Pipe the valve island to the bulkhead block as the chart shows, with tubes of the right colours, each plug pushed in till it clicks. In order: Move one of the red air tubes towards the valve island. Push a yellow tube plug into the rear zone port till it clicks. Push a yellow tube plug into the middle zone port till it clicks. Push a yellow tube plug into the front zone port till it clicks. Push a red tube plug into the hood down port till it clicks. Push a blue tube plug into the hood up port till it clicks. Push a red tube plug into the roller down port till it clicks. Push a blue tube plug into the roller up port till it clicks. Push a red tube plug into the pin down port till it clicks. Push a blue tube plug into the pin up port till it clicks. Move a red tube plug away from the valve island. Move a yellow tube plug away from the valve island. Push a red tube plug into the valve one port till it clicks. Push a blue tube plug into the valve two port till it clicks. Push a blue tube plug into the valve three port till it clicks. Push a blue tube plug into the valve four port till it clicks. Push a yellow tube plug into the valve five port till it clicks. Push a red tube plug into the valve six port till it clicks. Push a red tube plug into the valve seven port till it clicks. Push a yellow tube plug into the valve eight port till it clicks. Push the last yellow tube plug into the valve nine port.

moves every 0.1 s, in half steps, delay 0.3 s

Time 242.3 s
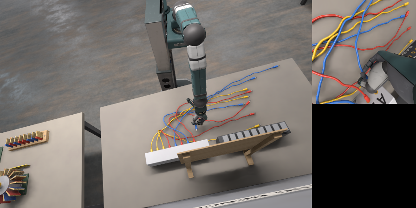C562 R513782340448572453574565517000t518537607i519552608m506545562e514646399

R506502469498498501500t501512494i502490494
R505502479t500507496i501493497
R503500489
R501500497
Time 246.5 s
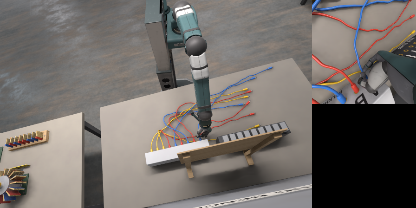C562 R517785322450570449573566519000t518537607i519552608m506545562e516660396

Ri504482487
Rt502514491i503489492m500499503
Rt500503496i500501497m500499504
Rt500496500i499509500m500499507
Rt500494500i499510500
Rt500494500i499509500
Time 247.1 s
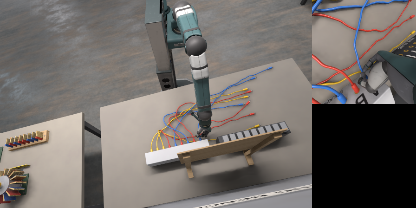C562 R517785322450570449573566519000t518537607i519552608m506544564e516660396

Rt500497500i500503500m500500502
Rm500500502
R501498502t500501500m500500504
R507490508i500499500
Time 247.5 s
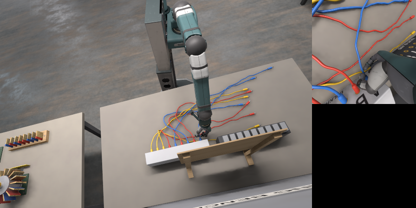C562 R517785322450570449573566519007t518532606i518563607m506544570e516660396

R515480515499502498500
R524468523498508496500
R530462529498514492500
R532462530497524490500
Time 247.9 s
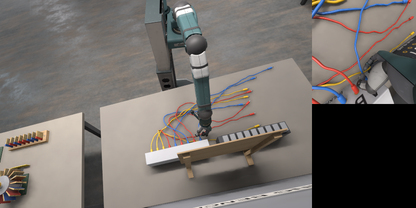C562 R518784323450570449573566519006t518532606i518562608m506544574e516659396

R531468528497530486500
R528478526497532486500
R526484522497534486500
R527490517499534485500
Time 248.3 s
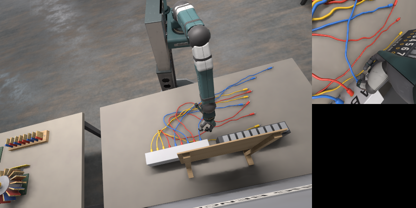C562 R524776330448572454579561507006t518532606i518562608m506544574e519649399

R528494514498532483500
R531498510496532484500
R531498510498532483500
R530500509498532483500
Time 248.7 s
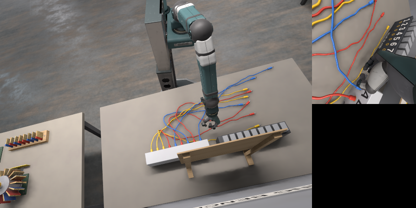C562 R529773334447577466584552485006t518532606i518562608m506544574e522644401

R532502508498532483500
R533504507499532482500
R533502507499530482500
R532504508499530482500
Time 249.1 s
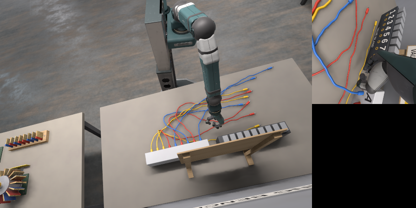C562 R536773337450583477584540464006t518532606i518562608m506544574e524643403

R533504507498530480500
R533506507498530480500
R532506505498530480500
R532506505500530479500
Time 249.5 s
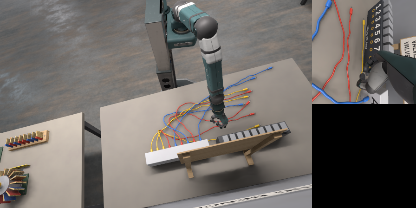C562 R543774338458590487578529445006t518532606i518562608m506544574e527643403

R533506507500530479500
R533506507500530479500
R533506507500530479500
R532506505499528478500
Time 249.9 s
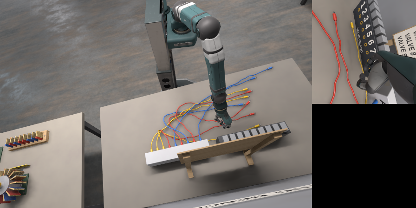C562 R550776340470595495567518428006t518532606i518562608m506544574e529644404

R532508505501528477500
R532508505502528478500
R534508504501528477500
R535508506501528477500
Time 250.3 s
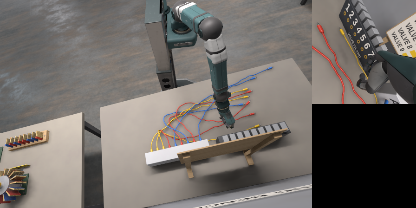C562 R558777341485599500552508415006t518532606i518562608m506544574e532645404

R533508507503526476500
R532508505503526476500
R531508503503526476500
R529508503503522480500
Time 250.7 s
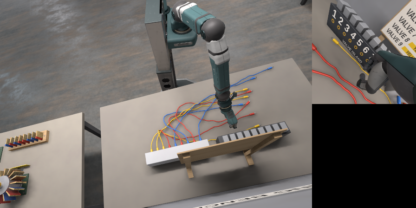C562 R566779342503600503534502406006t518532606i518562608m506544574e535648404

R523506504503516485500
R515504503500512488500
R510502501501508493500
hold
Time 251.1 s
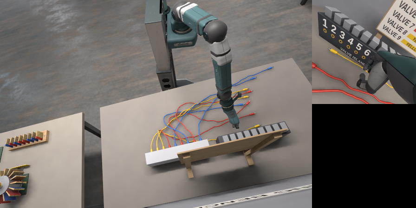C562 R572781343519598504517500401006t518532606i518562608m506544574e538651404

hold
hold
B500500506
B500500521
R501500502 B500500537
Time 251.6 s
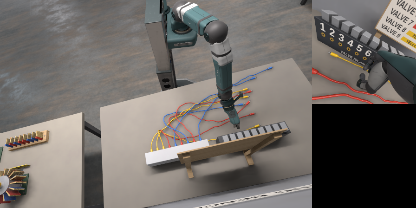C562 R574781343524597503512500401006t518532606i518562608m506544574e539652404

R502500504 B500500544
R501500502 B500500538
B500500522
R499500498
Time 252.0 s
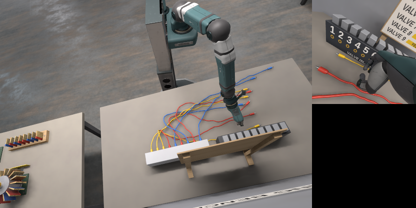C562 R582781348524597505518500402006t518532606i518562608m506544574e543652407

R499500498
hold
hold
hold
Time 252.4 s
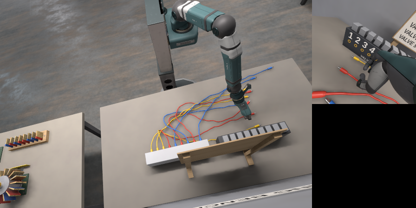C562 R592781356523597506525500403006t518532606i518562608m506544574e548652412

R511510503501500497500
R524522507
R535532510502500495500
R538538511501502493500
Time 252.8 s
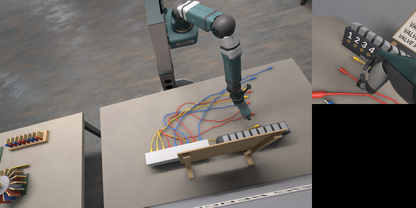C562 R591781355523597506525500403006t518532606i518562608m506544574e548652411

R530540509502502495500
R520536507501500497500
R509530504
R503526501499500498500
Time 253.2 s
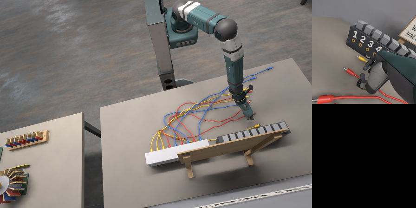C562 R598788357527596507524500403006t518532606i518562608m506544574e552658412

R500520500
R500516500
R500510500
R498508501
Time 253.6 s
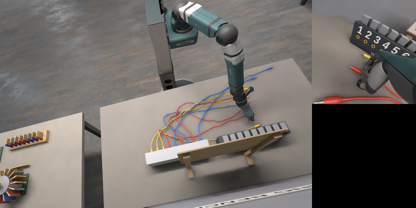C562 R601794358528596508525501403006t518532606i518562608m506544574e553665412

hold
Rt500504500i500495500
hold
hold
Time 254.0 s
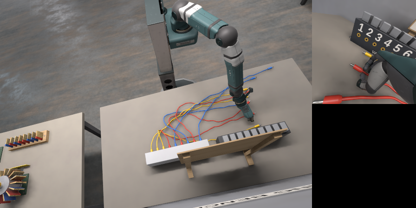C562 R601797358528596507524500403005t518533606i518562607m506544574e554668411

Ri501496500
Ri500496501
Rt499497501i500496501
Ri500495500
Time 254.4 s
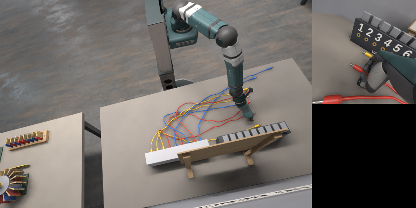C562 R601797358528596507524500403000t518536606i518558607m506544574e554668411

Ri501495499
Ri501495499
Ri501495499
hold
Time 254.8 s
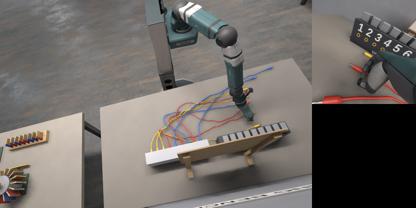C562 R601797358529596507524500403000t518535606i519554608m506544574e554668411

Rt500502500i500498499
Rt500506498i501496497m500500498
Rt500509496i501493495m500500497
Rt500510496i501491495m500500497
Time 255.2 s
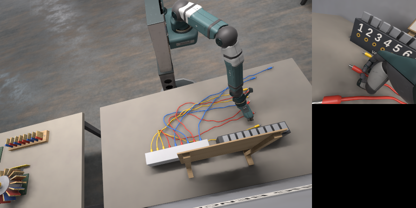C562 R601797358529596507524500403000t518533606i519551608m506544574e554668411

Ri501491495m500500497
Rm500500497
Rm500500497
Rm500500497
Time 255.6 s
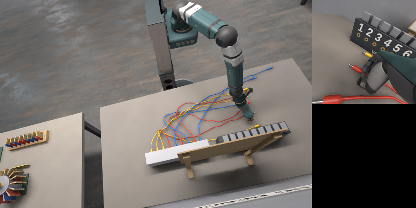C562 R601797358529596507524500403000t518535606i520551608m506544571e554668411

Rm500500497
Rt501513494i501488492m500500497
Rt501514492i501487490m500500497
R500500500t501515492
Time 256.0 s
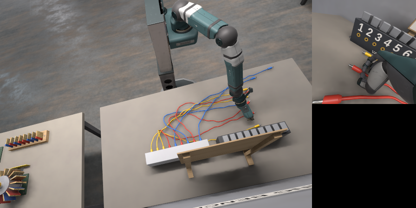C562 R600797358528596507524500403000t519535606i521551608m506544568e554668411

R500494500m500501498
R497484504t500513493i502488492
R494474510t500508496i501492495
R488464520t500507497i501493496
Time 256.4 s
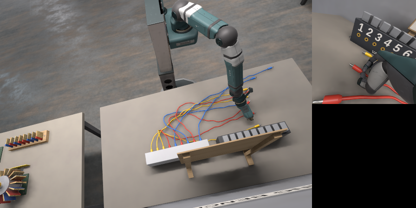C562 R601797358528596507524500403000t518536606i520551607m507544564e554668411

R481458536501498502500
R470458553499496503500i500492495
R458464569499496503500t500510495i500491494
R448472581501496502500t500511494i501490493
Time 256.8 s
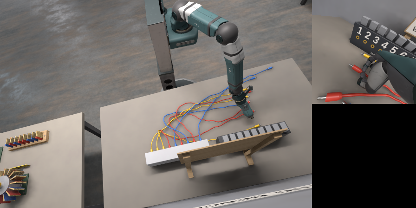C562 R599792360529596507524500403000t519535606i521551608m506545563e553662412

R447482586501496502500t501512493i502488492
R445490587500496504500t501514492i503487491
R442496586500496504500t501515492i503486490
R442500586499496503500
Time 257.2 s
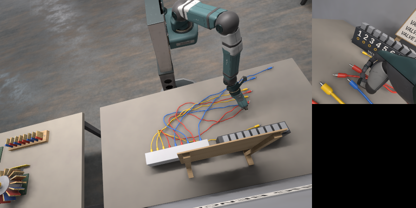C562 R590784374527596507527500404000t518535606i519551608m506545563e552649415

R445504587499496503500
R446512589500494504500
R451522589500492504500
R464530579501492502500
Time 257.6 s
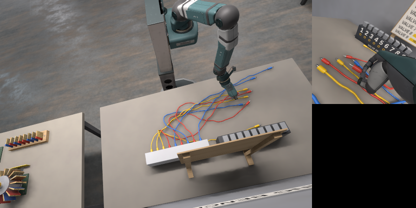C562 R578782392525597507530500405000t518536606i519551608m506545563e551644417

R481538561501492502500t500511494i502489493
R493542541501494502500t500507497i501493496
R497538524500496500500
R498530513500498500500
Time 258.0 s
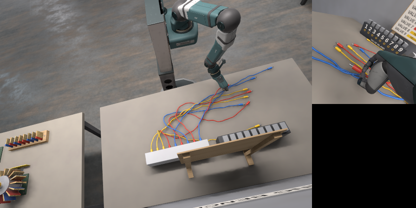C562 R567786410522597508535500406000t518536606i519551608m506545563e554650416

R498522505
R501514502t500508496i502492495
hold
hold
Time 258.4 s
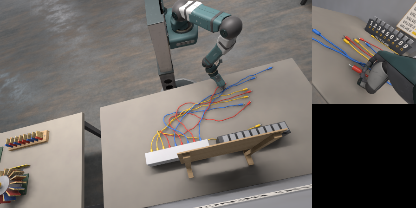C562 R566794417522597509538500408000t518535607i519551609m507545563e558660416

hold
Rt500507497i501494496m500500501
Rt500503498i500501498m500500502
Rt499498500i499508499m500500506
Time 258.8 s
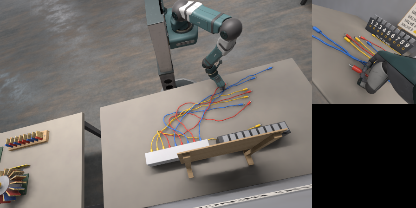C562 R566796417522597509538500408000t518535607i519551609m507545563e558662416

Rt500497501i499510499m500499506
Rt500496501i499509500m500499505
Rt500498500i499504500m500500503
Ri500501500m500500502
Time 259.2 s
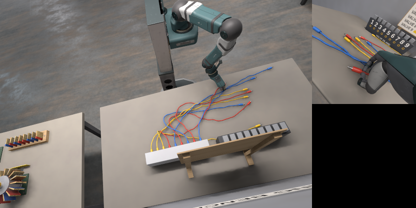C562 R566796417522597509538500408001t518535606i519556608m507545567e558661416

Rm500500502
R497494499t499489501i499511500m500500502
R496480497t498482505i497522509m500500502
R498464492500502500500t498480513i497530517m500500503
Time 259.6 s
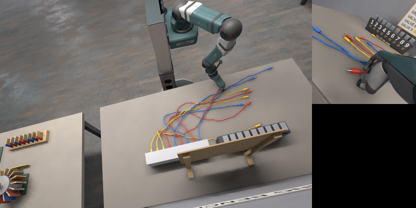C562 R566796417522597509538500408006t518532607i518562608m507544571e558661416

R502450483502504499500t499474516i499525516
R510438467502506499500t502477512
R522430449502508499500t501486505i501506501
R534436433504508500500t499494500
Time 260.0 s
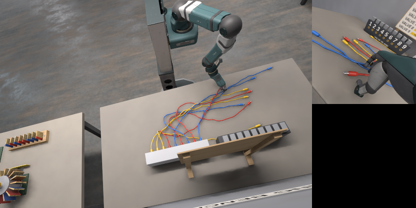C562 R566790416522597509537500407038t516513616i514590622m507544574e557657416

R544454419504508500500
R549474411504508500500
R552484408504508500500
R552490408504506498500
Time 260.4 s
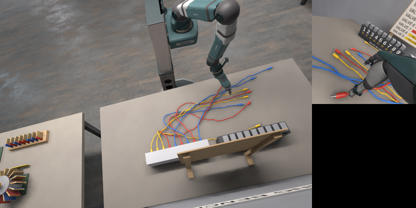C562 R571777404523597510532502405062t516495625i515600626m507544575e551640419

R552494408502506499500
R552500408502506499500
R551502406504506498500
R551502406504508498500
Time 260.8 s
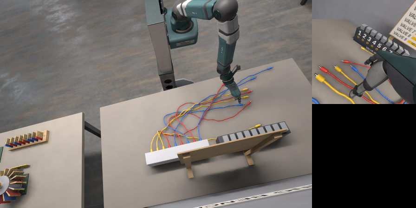C562 R583774384524596512527505404063t515494624i515600626m507544575e549636420

R549504407504506498500
R545506416502506499500
R538504431
R527502449499502498500
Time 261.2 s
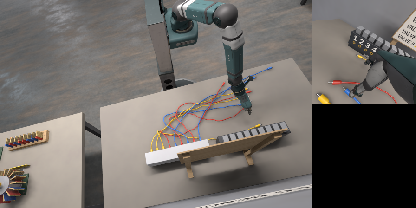C562 R594774364525596514522508403063t515494624i515600626m507544575e549642416

R517502465499502498500
R509502479
hold
R501500497500500500500
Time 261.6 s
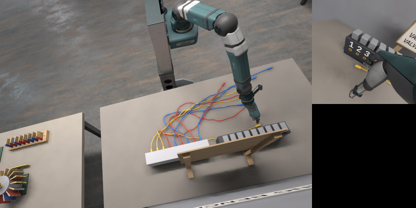C562 R602775351526596514520509402063t515494624i515600626m507544575e550651413

hold
hold
R502516495
R502532487
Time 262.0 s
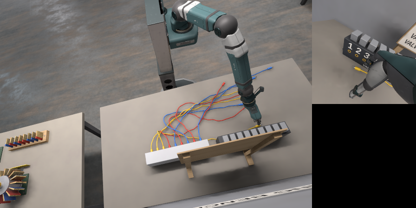C562 R603776349526596514519509402063t515494624i515600626m507544575e551653413

R503546485
R504548486500500500500
R501544490
R499534494
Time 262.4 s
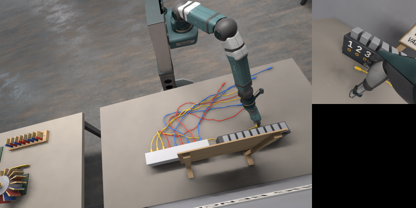C562 R603780347526596514519509402063t515494624i515600626m507544575e551657412

R499524498
R498518501
R497510511
R494504522
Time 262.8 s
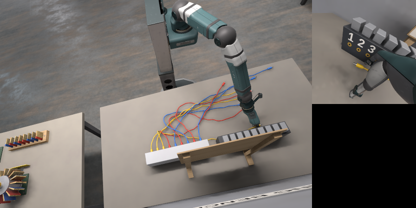C562 R604789346525596514519510402063t515494624i515600626m507544575e552666410

R493498533501500497500
R492500543
R492500548501500497500
R492500548501500497500
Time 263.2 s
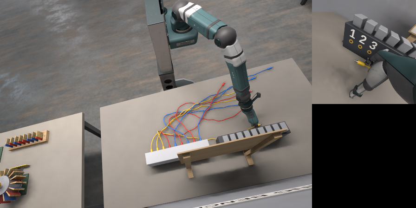C562 R603791349526596514519509402063t515494624i515600626m507544575e552667410

R493500538501500497500
R495498528
R498486513
R497474499500500500500t500506500i500496500
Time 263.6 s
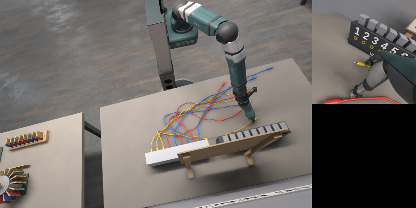C562 R601791358528595514519509402063t515494624i515600626m507544575e553662412

R491464484497500499500t500511499i500490500
R484460470494500501500t500511496i500490498
R473468463492500502500t500510490i500490492
R468480458489500501500t500512484i500488483
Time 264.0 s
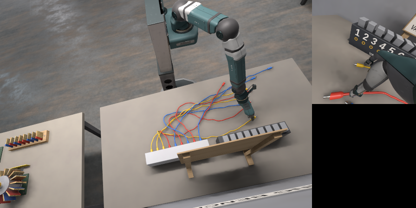C562 R600787360528595514519509402058t515497625i515597626m507544575e553658413

R474492464491500500500t501510486i501490484
R481498474494500501500t501511491i501491490
R489500488t501511496i501490497
R495500496t501512499i501488500
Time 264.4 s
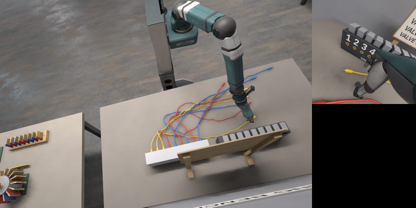C562 R594781352528596508519502402034t516513612i516580614m507544575e549654411

Rt501509500i501488500
Ri501495500
Rt500503500i500496500
Rt499499500i500498500
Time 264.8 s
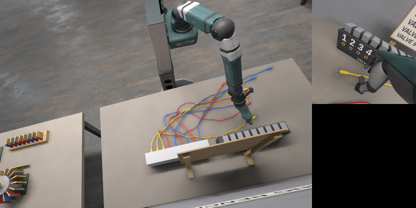C562 R593781349527596506519501402015t517526607i517567608m507544575e547654410

Rt499499498i501493497m500500498
Rt500502500i500499500m499500500
R502502499498498501500t501503498i501497498m500500499
R507506501497492504500t501502500i500503501m500500501
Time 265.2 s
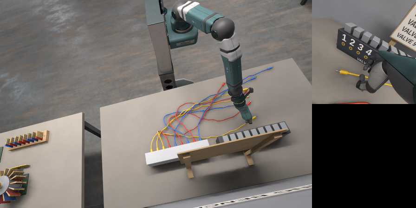C562 R593781349527596506519501402008t517529607i518562608m507544575e547654410

R513510502498488508500
R518514499497482511500t500500501i499502501
R521516500494478515500
R525520500494474515500
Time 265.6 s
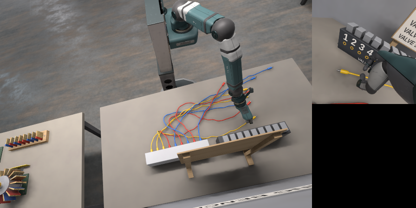C562 R594782349525597506522500403005t518532606i519560607m506544574e548655410

R526522502494474515500
R523522501494476515500
R519522501495480512500
R516522500496486509500
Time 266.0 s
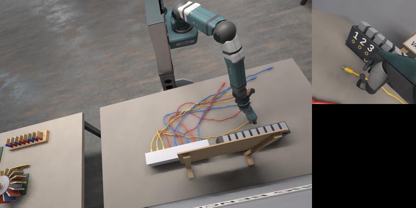C562 R598786349513599505538500408006t518532606i518562608m506544574e550659411

R510526501498490505500
R505528502
R503524501
R500520500
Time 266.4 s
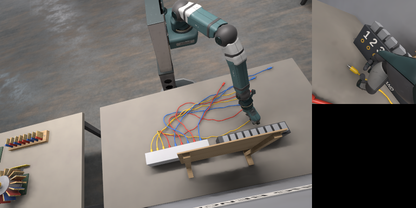C562 R601791349505600504551501414006t518532606i518562608m506544574e552665411

R500514500
R500512500
R500508500
hold
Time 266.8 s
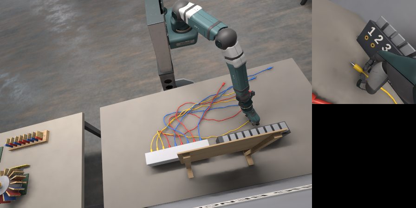C562 R602796349504600504551501414006t518532606i518562608m506544574e553670411

Ri500501501
Rt500505500i500496501
hold
hold
Rt500502500i501495500
